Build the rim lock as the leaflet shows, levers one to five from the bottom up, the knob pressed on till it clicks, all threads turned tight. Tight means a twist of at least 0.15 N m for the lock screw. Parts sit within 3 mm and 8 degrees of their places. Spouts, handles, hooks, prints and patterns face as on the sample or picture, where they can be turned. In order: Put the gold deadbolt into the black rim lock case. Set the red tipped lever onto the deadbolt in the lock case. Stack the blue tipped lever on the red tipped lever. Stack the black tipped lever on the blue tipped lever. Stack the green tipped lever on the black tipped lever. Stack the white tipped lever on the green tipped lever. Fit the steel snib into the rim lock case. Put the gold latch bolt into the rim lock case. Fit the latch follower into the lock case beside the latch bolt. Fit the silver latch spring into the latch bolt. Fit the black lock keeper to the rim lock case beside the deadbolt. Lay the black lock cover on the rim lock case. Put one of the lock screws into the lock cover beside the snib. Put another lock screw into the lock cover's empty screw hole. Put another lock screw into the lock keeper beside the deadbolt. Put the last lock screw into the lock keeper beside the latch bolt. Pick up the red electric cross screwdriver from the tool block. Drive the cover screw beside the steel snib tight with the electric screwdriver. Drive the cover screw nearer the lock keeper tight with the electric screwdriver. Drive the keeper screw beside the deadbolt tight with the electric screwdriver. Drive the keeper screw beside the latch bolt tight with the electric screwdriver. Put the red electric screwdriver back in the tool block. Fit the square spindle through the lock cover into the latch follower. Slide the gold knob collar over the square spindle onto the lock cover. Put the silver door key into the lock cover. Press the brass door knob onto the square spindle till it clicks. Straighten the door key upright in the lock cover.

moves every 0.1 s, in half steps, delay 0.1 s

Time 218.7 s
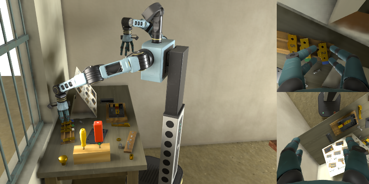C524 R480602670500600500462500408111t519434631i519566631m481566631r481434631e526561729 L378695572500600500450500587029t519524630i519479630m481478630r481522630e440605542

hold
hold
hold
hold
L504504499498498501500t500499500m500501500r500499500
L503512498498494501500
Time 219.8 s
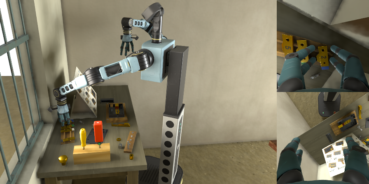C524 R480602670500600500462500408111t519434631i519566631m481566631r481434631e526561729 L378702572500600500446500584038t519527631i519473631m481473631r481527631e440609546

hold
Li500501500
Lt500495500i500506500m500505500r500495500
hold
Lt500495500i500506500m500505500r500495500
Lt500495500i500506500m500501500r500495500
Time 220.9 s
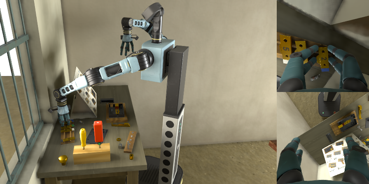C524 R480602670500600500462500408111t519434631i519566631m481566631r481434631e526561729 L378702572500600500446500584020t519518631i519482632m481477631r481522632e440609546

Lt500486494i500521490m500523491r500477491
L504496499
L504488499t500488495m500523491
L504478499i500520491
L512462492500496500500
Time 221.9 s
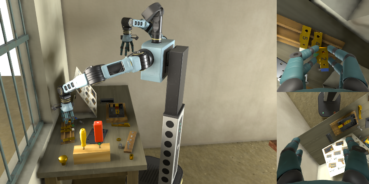C524 R480602670500600500462500408111t519434631i519566631m481566631r481434631e526561729 L391693564499600499435500576018t519518630i519483631m481477631r481521631e446600526

L631486489501464497500
L631486515501464497500
L628484536501464497500
L627486544501466497500
L628486546501466497500
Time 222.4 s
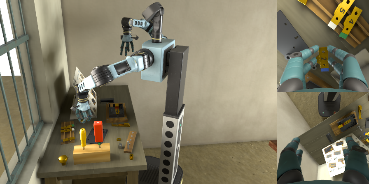C524 R480602670500600500462500408111t519434631i519566631m481566631r481434631e526561729 L419690567499600500417499555018t519518630i519483631m481477631r481521631e456596513

L627486549501466497500
L627484549501466497500
L627484549500466500500
L623484553500466500500e485508514
L619486561501466497500e469514532
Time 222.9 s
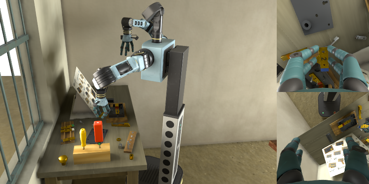C524 R480602670500600500462500408111t519434631i519566631m481566631r481434631e526561729 L447687578499600499405499532018t519518630i519483631m481477631r481521631e458597511

L600486580501464497500
L584488596501464497500
L561490608502466499500
L545492609502470499500
L529504589502476499500
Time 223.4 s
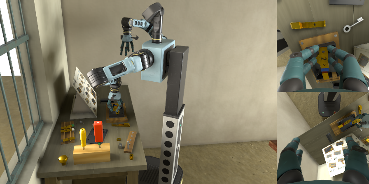C524 R480602670500600500462500408111t519434631i519566631m481566631r481434631e526561729 L463685599499600499400499506018t519518630i519483631m481477631r481521631e445604530

L519518559502484499500e477524570
L510524530
L504522509
hold
L501506497
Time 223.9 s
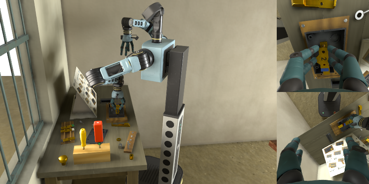C524 R480602670500600500462500408111t519434631i519566631m481566631r481434631e526561729 L466689607500600500400500499018t519518630i519483631m481477631r481521631e442608539

hold
hold
hold
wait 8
L499502498500496500500
L499504498503494501500
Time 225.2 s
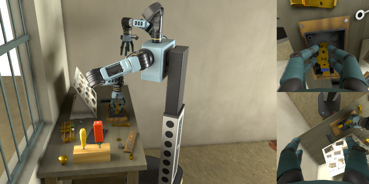C524 R480602670500600500462500408111t519434631i519566631m481566631r481434631e526561729 L466689606500600500400500499018t519518630i519483631m481477631r481521631e442609539

L499510498503492501500
L502514499
L502518499502496499500
L502520499
L502520499
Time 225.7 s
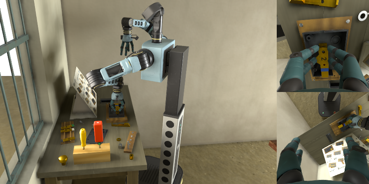C524 R480602670500600500462500408111t519434631i519566631m481566631r481434631e526561729 L465692606500600501400500495018t519518630i519483631m481477631r481521631e443610538

L502520499
L502518499
L502516499
hold
hold
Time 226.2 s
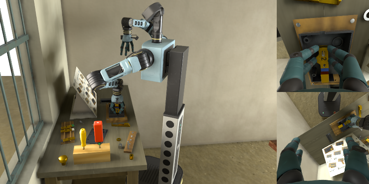C524 R480602670500600500462500408111t519434631i519566631m481566631r481434631e526561729 L465697606500600501400500494018t519518630i519483631m481477631r481521631e443612539

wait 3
L502500499t500494498i500510496m500512496r500489496
Lt500499500i500499500m500499500r500499500
Lt500502500i500498500m500498500r500502500
Lt500504500i500496500m500496500r500504500
Lt500506500i500493500m500495500r500505500
Lt500506500i500493500m500494500r500503500
Li500496500m500494500
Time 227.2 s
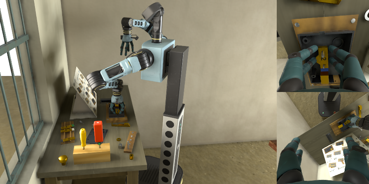C524 R480602670500600500462500408111t519434631i519566631m481566631r481434631e526561729 L465697606501600501400501494029t519522630i519477631m481475631r481525631e443612539

Lt500505501m500493500
L503496501t500505501m500492500
L503486501t500506502m500491501
L502470499t500503501i500501500m500498501r500499500
L498448494500504500500t500496499i500506498m500506499r500493498
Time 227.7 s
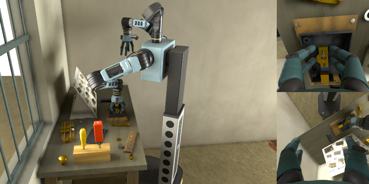C524 R480602670500600500462500408111t519434631i519566631m481566631r481434631e526561729 L465696606501600501400501494037t519527631i519474631m481472631r481526631e443611538

L482442476500512500500t500489497i500514496m500516496r500485496
L458456446498524501500t500485496i500520493m500522493r500479493
L434474421498536501500t500503501i500495501m500497501r500505501e529444417
L422486405498544501500
L418490400500546500500
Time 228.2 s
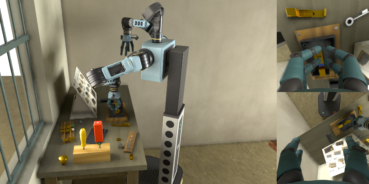C524 R480602670500600500462500408111t519434631i519566631m481566631r481434631e526561729 L457686596501600501401500510019t519519630i519484628m481484629r481515629e448601524

L419494398500546500500i500494502
L420494399498546501500m500498501
L420496399498546501500
L418496400498546501500
L418498400498546501500
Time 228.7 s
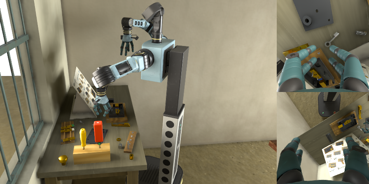C524 R480602670500600500462500408111t519434631i519566631m481566631r481434631e526561729 L438685574501600501410501544033t519525631i519475631m481475631r481524631e461595508

L417500399498548504500
L418502400498548504500
L418506400499548503500
L420510399498546501500
L421514401498546501500
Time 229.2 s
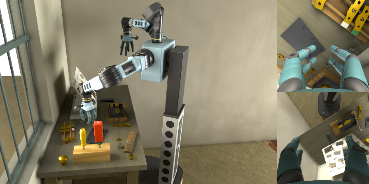C524 R480602670500600500462500408111t519434631i519566631m481566631r481434631e526561729 L420686551501600501432500573033t519525631i519475631m481475631r481524631e467594504

L421516404497546502500
L427516414498542504500
L440518427499536503500
L458520446499526503500e473502517
L476522470498516501500e476502518
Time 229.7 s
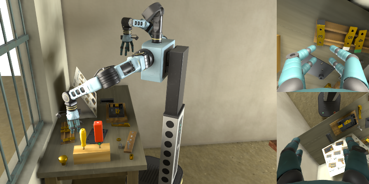C524 R480602670500600500462500408111t519434631i519566631m481566631r481434631e526561729 L403690531501600501457500590033t519525631i519475631m481475631r481524631e463595506

L491518489
L499510498
hold
hold
hold
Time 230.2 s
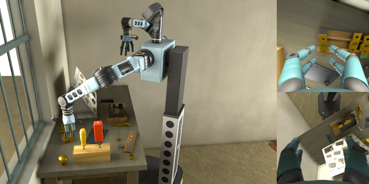C524 R480602670500600500462500408111t519434631i519566631m481566631r481434631e526561729 L401693528500600500462500592033t519525631i519475631m481475631r481524631e461595508

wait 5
L504498502
hold
hold
hold
L502504503
L502514503
L501530504501500502500
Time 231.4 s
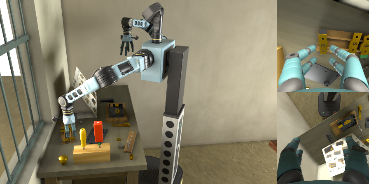C524 R480602670500600500462500408111t519434631i519566631m481566631r481434631e526561729 L401694529500600500462500592033t519525631i519475631m481475631r481524631e461595508

L499540503
L501538502
L503530501t500495500i500505500m500505500r500496500
hold
Lt500495500i500505500m500506500r500496500
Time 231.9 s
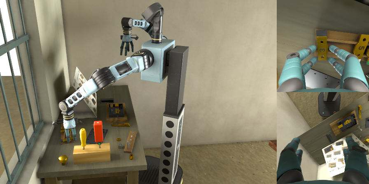C524 R480602670500600500462500408111t519434631i519566631m481566631r481434631e526561729 L401702529500600500462500592027t519521631i519478631m481478631r481522631e458598511

L503500501t500495500i500505500m500506500r500496500
Lt500501500i500501500m500506500r500496500
Lt500501500m500501500r500496501
Lt500495499i500507498m500506498r500496499
Lt500489497i500515495m500514494r500488495
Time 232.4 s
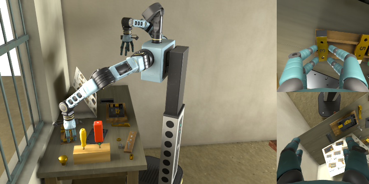C524 R480602670500600500462500408111t519434631i519566631m481566631r481434631e526561729 L401702529500600500462500592024t519520631i519480631m481482632r481519632e458598511

Lt500485494i500522491m500522490r500480491
Lt500485494i500523490m500522490r500480491
L503496501i500522491
L503488501t500486495
L504476502500502500500
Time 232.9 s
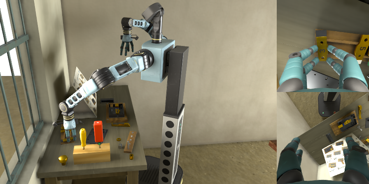C524 R480602670500600500462500408111t519434631i519566631m481566631r481434631e526561729 L401702529500600500462500592021t519518631i519481631m481483631r481518630e458598511

L510460512500508500500r500481492
L522450526500516500500
L545456552500536500500
L566470576500552500500
L581480595500564500500
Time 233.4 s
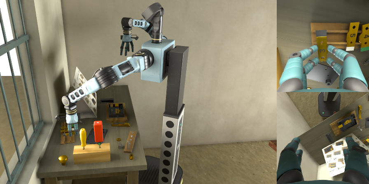C524 R480602670500600500462500408111t519434631i519566631m481566631r481434631e526561729 L407693537499600500480500598021t519518631i519481631m481483631r481518630e463595506

L587484604500570500500
L588484605500572500500
L588486605499572498500
L588486602499572498500
L589486604501572497500e469500522
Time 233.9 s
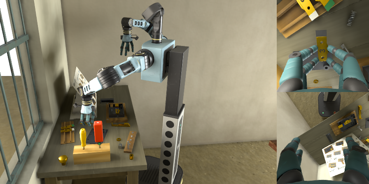C524 R480602670500600500462500408111t519434631i519566631m481566631r481434631e526561729 L426690560499600499534501594021t519518631i519481631m481483631r481518630e463595506

L589486604502572499500
L588486602502570499500
L588486602500570500500
L588486602499570498500
L588484602501572497500e434508581
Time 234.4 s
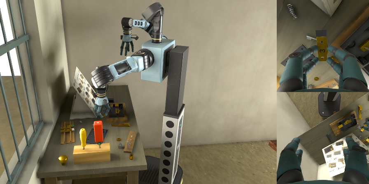C524 R480602670500600500462500408111t519434631i519566631m481566631r481434631e526561729 L445687583499600499578502562021t519518631i519481631m481483631r481518630e453597516

L587484601502570499500e436510592
L585486597502568499500
L579490592502564499500
L563502571500550500500
L543516548500534500500
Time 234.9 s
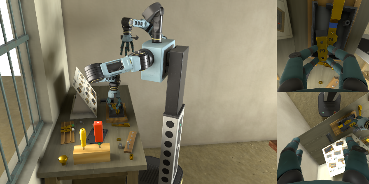C524 R480602670500600500462500408111t519434631i519566631m481566631r481434631e526561729 L463685604499600499599501516021t519518631i519481631m481483631r481518630e440600538

L522522524
L510520508502506499500
L503512501
hold
hold
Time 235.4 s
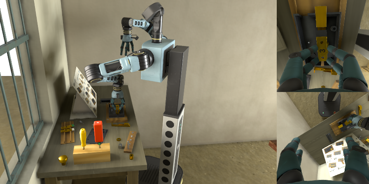C524 R480602670500600500462500408111t519434631i519566631m481566631r481434631e526561729 L465689607499600500600501509021t519518631i519481631m481483631r481518630e439603543

L502500499
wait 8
L501500497
hold
hold
hold
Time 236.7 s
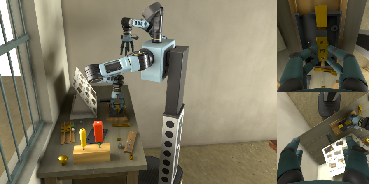C524 R480602670500600500462500408111t519434631i519566631m481566631r481434631e526561729 L465689607499600500600501509021t519518631i519481631m481483631r481518630e439603543

L502502499501502497500
L501506497501504497500
L502512496i500523490m500521491r500482493
L502516496
L502520499
L502520499
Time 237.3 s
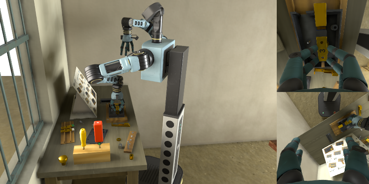C524 R480602670500600500462500408111t519434631i519566631m481566631r481434631e526561729 L465692607501600500600499507021t519518631i519481631m481483631r481518630e439604543

L502518499
L502514499
L502508499500500500500
hold
hold
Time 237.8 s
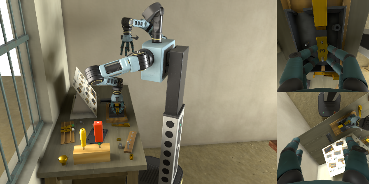C524 R480602670500600500462500408111t519434631i519566631m481566631r481434631e526561729 L465695607501600500600499507021t519518631i519481631m481483631r481518630e440606543

hold
hold
Lt500493498i500512496m500511496r500491497
Lt500499500i500499500m500499500r500499500
Lt500502500i500498500m500498500r500502500
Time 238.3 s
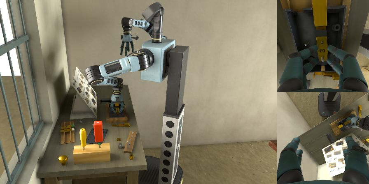C524 R480602670500600500462500408111t519434631i519566631m481566631r481434631e526561729 L465695607501600500600499507023t519519631i519480631m481482631r481518631e440606543

Lt500504500i500497500m500497500r500503500
hold
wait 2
Lm500498500r500501500
L502494499
L502486499m500498500r500502500
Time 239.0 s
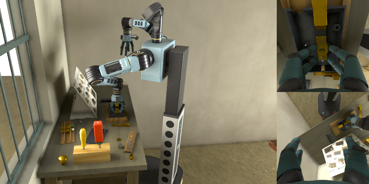C524 R480602670500600500462500408111t519434631i519566631m481566631r481434631e526561729 L465695607501600500600499507030t519522631i519477631m481478631r481521631e440606543

L502468499
L500446500
L484442487500486500500t500496500i500505500m500505500r500496500
L454460463500462500500
L427482440500440500500t500496500i500505500m500505500r500496500e530472421
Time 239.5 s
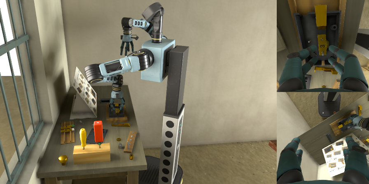C524 R480602670500600500462500408111t519434631i519566631m481566631r481434631e526561729 L463686605501600500599499512025t519521631i519479631m481479631r481521631e441601537

L411496426500428500500t500499500i500502500m500502500r500499500
L407500422500424500500t500496499i500507498m500507498r500493498
L404500422498422501500t500498500i500502500m500501500r500497500
L405500424498422501500t500496499i500508498m500507498r500493498
L407500422498424501500t500501501i500499501m500499501r500502501
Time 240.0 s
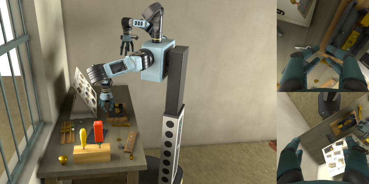C524 R480602670500600500462500408111t519434631i519566631m481566631r481434631e526561729 L443685589501600501578499563015t519516630i519485631m481485631r481515630e450596519

L407500422498424501500t500501501m500498501r500502501
L407500422498424501500
L404500426498422501500
L401502433498422501500m500499500
L396504443498424501500i500499500
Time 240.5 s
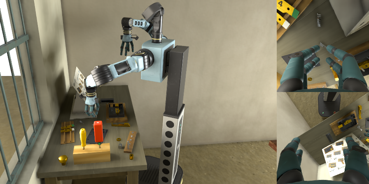C524 R480602670500600500462500408111t519434631i519566631m481566631r481434631e526561729 L422686572501600501528499596016t519517631i519484631m481484631r481516631e456595513

L393506453498424501500e476498525
L389508465498424501500
L387512473498424504500
L395514482498430504500
L410516487498440504500
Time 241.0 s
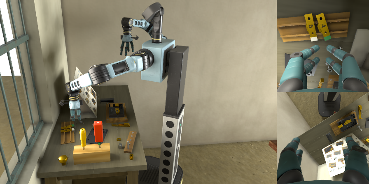C524 R480602670500600500462500408111t519434631i519566631m481566631r481434631e526561729 L397688562501600501469500595017t519517631i519484631m481484631r481516631e449597521

L435516492498458501500
L463520495498476501500
L486518500499490503500
hold
hold
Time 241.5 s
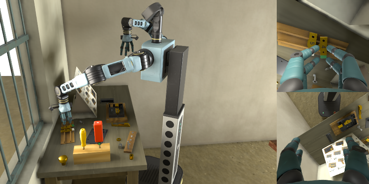C524 R480602670500600500462500408111t519434631i519566631m481566631r481434631e526561729 L385692560501600500446500584017t519517631i519484631m481484631r481516631e445600528

hold
hold
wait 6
L504498502
hold
hold
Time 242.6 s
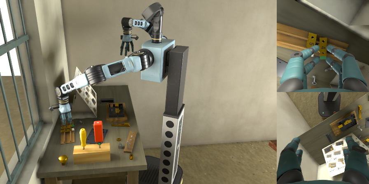C524 R480602670500600500462500408111t519434631i519566631m481566631r481434631e526561729 L385692561500600500446500584017t519517631i519484631m481484631r481516631e445600528

hold
L507502503500496500500t500502500i500498500m500498500r500502500
L512508507500494500500
L522518512500490500500
L529524515500486500500
L525528512500488500500
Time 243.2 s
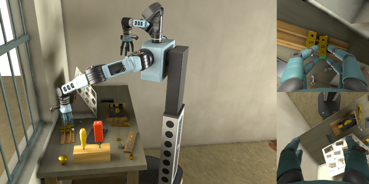C524 R480602670500600500462500408111t519434631i519566631m481566631r481434631e526561729 L388695562500600500443500582021t519519631i519482631m481482631r481518631e445601528

L517526508500492500500
L508522505
L506518501
hold
Lt500505500i500494500m500494500r500506500
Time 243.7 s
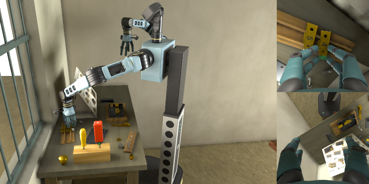C524 R480602670500600500462500408111t519434631i519566631m481566631r481434631e526561729 L390700563500600500439500579021t519519631i519482631m481482631r481518631e445603529

L503500501t500517499i500483499m500485500r500515500
Lt500518499i500481499
Lt500510500
Lt500501500i500496500
Li500501500
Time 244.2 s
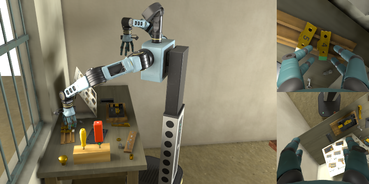C524 R480602670500600500462500408111t519434631i519566631m481566631r481434631e526561729 L390700563500600500439500579055t519535631i519464631m481468631r481532631e445603529

hold
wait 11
Lt500495500i500505500m500505500r500495500
L503492501
L503486501500502500500t500495500i500505500m500505500r500495500
L503476501500508500500t500499500i500501500m500501500r500499500
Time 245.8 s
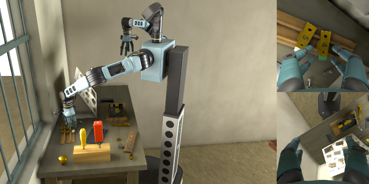C524 R480602670500600500462500408111t519434631i519566631m481566631r481434631e526561729 L390700563500600500439500579044t519530631i519469631m481470631r481530631e445603529

L503472501500514500500t500496499i500507499m500507498r500493498
L503474501500516500500t500499500i500503500m500501500r500499500
L503480501500514500500t500495499i500507499m500508498r500492499
Lt500500501i500499501m500499501r500501501
hold
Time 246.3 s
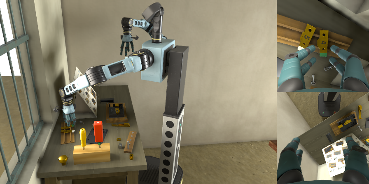C524 R480602670500600500462500408111t519434631i519566631m481566631r481434631e526561729 L390695563500600500447500585034t519525630i519475630m481476630r481524630e446601527

hold
Li500499500m500498500r500502500
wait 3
L502504499498504501500t500502500i500498500m500498500r500502500
L502510499498508501500
L502524499498510501500
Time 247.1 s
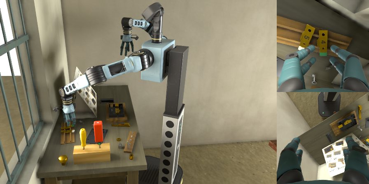C524 R480602670500600500462500408111t519434631i519566631m481566631r481434631e526561729 L390695563500600500448500586039t519528631i519472631m481472631r481528631e445601527

L502534499500510500500
L502534499501508502500
L503524501t500494500i500505500m500505500r500495500
L503512501
Lt500494500i500505500m500505500r500495500
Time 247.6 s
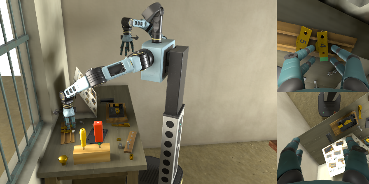C524 R480602670500600500462500408111t519434631i519566631m481566631r481434631e526561729 L390702563500600500454500589036t519526631i519473631m481474631r481526631e445604530

Lt500494500i500505500m500505500r500495500
Lt500494500i500505500m500505500r500495500
Lt500499500i500499500m500505500r500495500
Li500500499m500505500r500498500
Lm500505500r500501500
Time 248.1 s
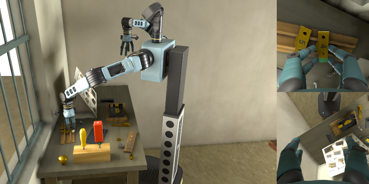C524 R480602670500600500462500408111t519434631i519566631m481566631r481434631e526561729 L390702563500600500454500589029t519520632i519475632m481481631r481520631e445604530

Li500501500m500505500
Lt500493498i500508499m500506498r500491498
Lt500488496i500516496m500513495r500482494
Lt500484494i500522492m500519491r500476490
Li500522492r500478491
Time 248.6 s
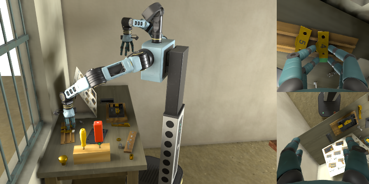C524 R480602670500600500462500408111t519434631i519566631m481566631r481434631e526561729 L390702563500600500454500589026t519518631i519476631m481484631r481519631e445604530

L503490501t500487495m500520491
L504478502
L511460502500496500500
L523446506500490500500
L553444516500478500500e519464459
